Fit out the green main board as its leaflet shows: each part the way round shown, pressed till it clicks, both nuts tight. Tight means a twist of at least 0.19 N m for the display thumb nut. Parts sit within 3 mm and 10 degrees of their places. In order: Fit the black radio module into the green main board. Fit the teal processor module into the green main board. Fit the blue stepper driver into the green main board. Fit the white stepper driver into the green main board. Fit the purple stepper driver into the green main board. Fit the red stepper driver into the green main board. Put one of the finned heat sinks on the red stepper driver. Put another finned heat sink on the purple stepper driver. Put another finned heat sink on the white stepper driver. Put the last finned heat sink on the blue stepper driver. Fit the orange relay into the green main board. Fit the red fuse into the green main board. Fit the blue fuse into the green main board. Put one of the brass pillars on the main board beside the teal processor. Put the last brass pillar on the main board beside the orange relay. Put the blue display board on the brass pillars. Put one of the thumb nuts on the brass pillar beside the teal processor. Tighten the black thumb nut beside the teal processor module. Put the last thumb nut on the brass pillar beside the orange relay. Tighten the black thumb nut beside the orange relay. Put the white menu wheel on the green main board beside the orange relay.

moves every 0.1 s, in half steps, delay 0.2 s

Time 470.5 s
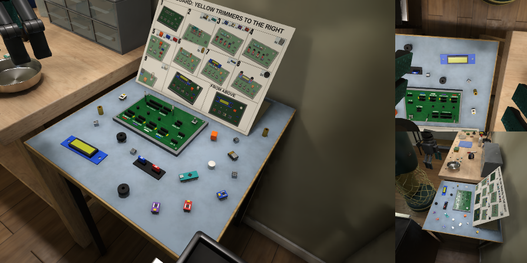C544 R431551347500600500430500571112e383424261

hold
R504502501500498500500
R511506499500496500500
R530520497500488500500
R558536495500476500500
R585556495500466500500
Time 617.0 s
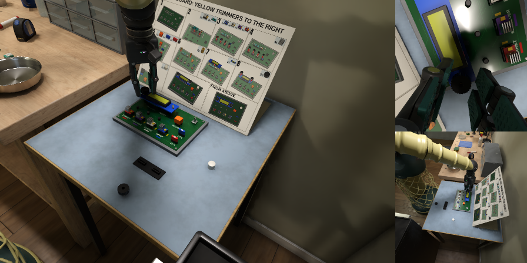C544 R470604403501600500411501455031e473488299

R497500501500392500500
R500502500502394501500e524538482
R500498500500394500500
R500500500500392500500e519536485
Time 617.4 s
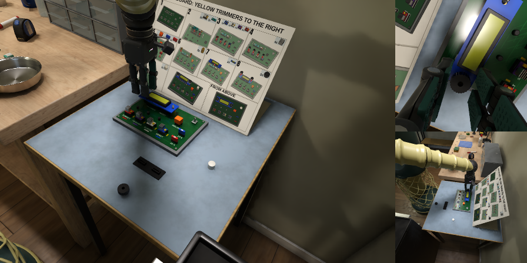C544 R470604403501600500473500404031e478496295

R497500501500394500500
R500500500499396502500e516534488
R500498500500396500500
R500502500500394500500e514530490
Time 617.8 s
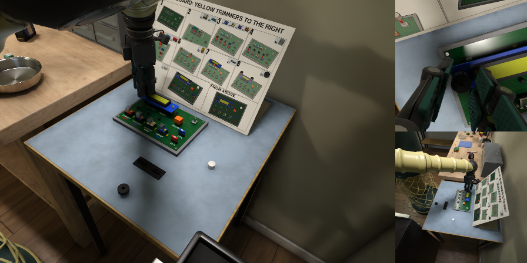C544 R470604403500600501541501409031e482503292

R499500502500404500500
R499500502499428502500e510526495
R498498499500456500500
R498500499500480500500
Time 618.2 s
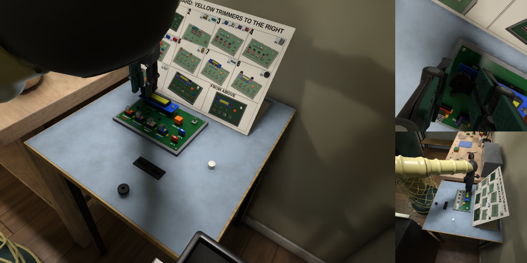C544 R470604403500600501596501471031e485509290

R498500499500494500481
hold
R500500500
hold
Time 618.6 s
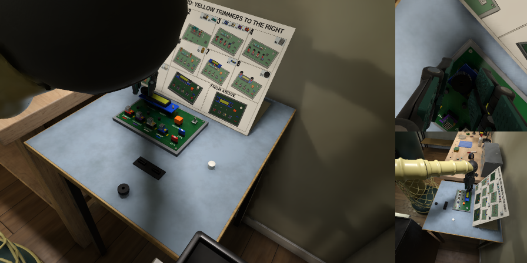C544 R470604403499600500600501492028e486511289

hold
hold
R500500500500518500500
R500500500500540500500
R500500500500568500500e494486505
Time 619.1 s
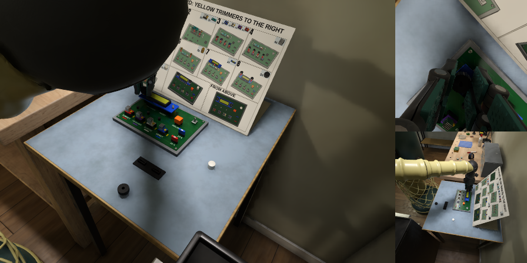C544 R470604403499600501600501492021e486511289

R500500500500592500500
R498500499500604500500e487470507
R498500499500606500500e487472509
R500500500498606499500
